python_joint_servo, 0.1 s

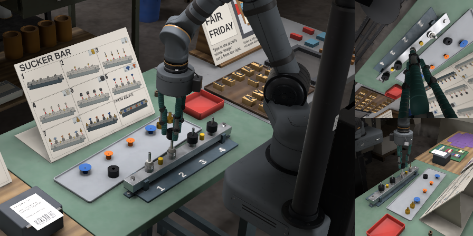R joints 42 -67 19 125 -10 42 -165, 440 21 135, -1 0 -100, 1 100 0, 31. Torso joints 822. Camera -469 1064 1046, 55 -64 -53, -74 -67 5
arm.servo_j([0.731, -1.172, 0.340, 2.178, -0.183, 0.731, -2.886])
arm.gripper.move(0.031)
torso.move(0.822)

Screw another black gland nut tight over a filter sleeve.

arm.servo_j([0.733, -1.175, 0.351, 2.182, -0.178, 0.713, -2.881])
arm.gripper.move(0.023)
